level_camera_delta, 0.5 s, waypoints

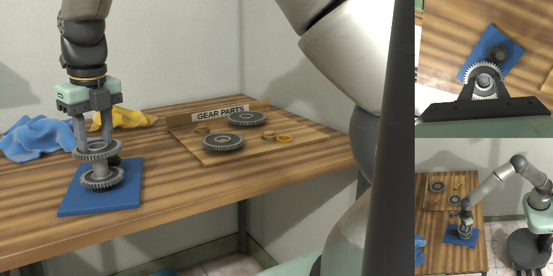R -234 244 656, -8 99 7, 68 0 74, 43. Base. Camera 357, -2 35 93, 100 5 0

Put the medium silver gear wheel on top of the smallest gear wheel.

R500531500500500500485
